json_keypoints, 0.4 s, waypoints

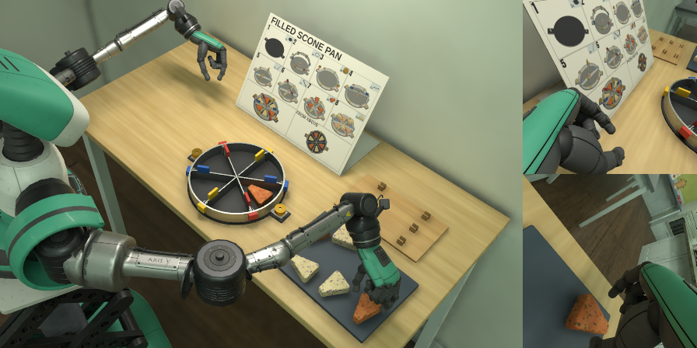R 590 -510 926, -33 -11 -94, 29 -96 1, 37, tips 15 11 124, 15 82 125, 6 44 74, -10 40 66, -21 39 60. L 616 283 983, -31 -60 -74, -90 44 2, 9, tips 15 -30 124, 16 -64 125, 6 -43 74, -10 -40 66, -21 -39 60. Base. Camera 64 -899 2002, 35 57 -75, 86 -51 1
{"right": {"points": [629.6, -497.5, 1039.0, 581.7, -483.0, 926.3, 598.2, -537.4, 926.6], "thumb": [14.9, 10.8, 124.2], "index": [14.7, 81.7, 125.2], "middle": [6.5, 43.6, 74.4], "ring": [-9.6, 40.3, 65.8], "little": [-21.0, 38.7, 60.0]}, "left": {"points": [652.8, 355.3, 1070.9, 602.6, 289.2, 983.0, 628.7, 276.6, 982.4], "thumb": [15.1, -29.6, 124.0], "index": [15.5, -64.0, 125.1], "middle": [6.5, -43.2, 74.0], "ring": [-9.8, -40.3, 66.2], "little": [-21.0, -38.7, 59.8]}, "base": [0.0, 0.0, 0.000]}

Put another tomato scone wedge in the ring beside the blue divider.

{"right": {"points": [626.1, -497.1, 1012.0, 579.6, -487.1, 899.3, 593.3, -532.4, 899.6], "thumb": [14.8, 17.1, 124.2], "index": [14.7, 73.5, 125.2], "middle": [6.5, 43.6, 74.5], "ring": [-9.7, 40.4, 65.3], "little": [-20.7, 38.6, 60.0]}, "left": {"points": [652.8, 355.1, 1071.0, 602.0, 289.2, 983.2, 628.7, 276.3, 982.5], "thumb": [15.6, -29.1, 124.0], "index": [16.0, -64.0, 125.5], "middle": [6.4, -43.5, 73.8], "ring": [-9.9, -40.3, 66.2], "little": [-20.7, -38.6, 59.9]}, "base": [0.2, -0.1, 0.000]}
